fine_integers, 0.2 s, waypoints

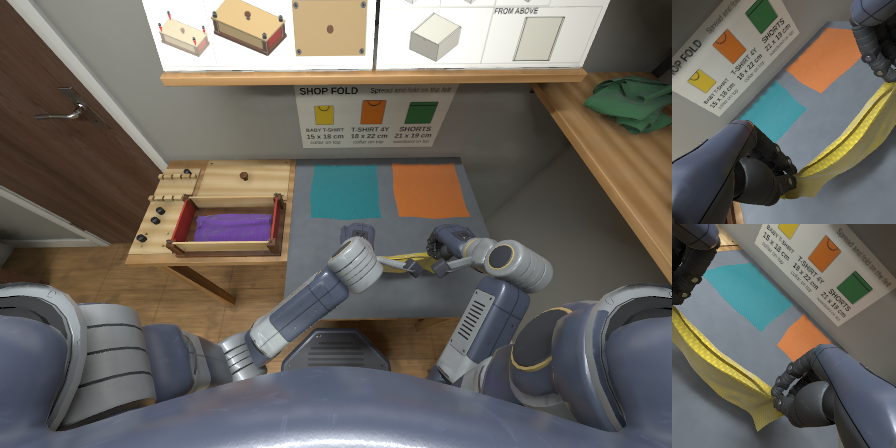R 340 -252 151, 0 0 -100, 99 17 0, 0, tips 14 44 124, 23 53 125, 1 50 127, -13 47 121, -28 49 110. L 343 -65 151, 0 0 -100, -98 18 0, 0, tips 15 -39 125, 21 -50 126, 4 -48 126, -12 -47 122, -28 -49 109. Base. Head 0 60. Camera 98 -1 725, 50 0 -87, 0 -100 0
34025,-25237,15056,-20226,-23985,20,0,1413,4377,12364,2329,5297,12501,129,5025,12663,-1262,4682,12117,-2797,4893,10960,34252,-6527,15118,-20127,24068,12,0,1464,-3903,12481,2135,-5045,12568,382,-4804,12628,-1246,-4691,12201,-2781,-4925,10917,0,0,0,11,10484

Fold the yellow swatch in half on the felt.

33665,-20942,15406,-20463,-23825,26,0,1948,7688,10539,1989,3580,11634,467,3864,12001,-1261,4719,12161,-2786,4974,10957,33764,-1873,15512,-20050,23906,-272,0,1968,-7738,10444,1861,-2823,11433,508,-3727,11914,-1246,-4684,12201,-2774,-4971,10912,10,-25,0,7,10482
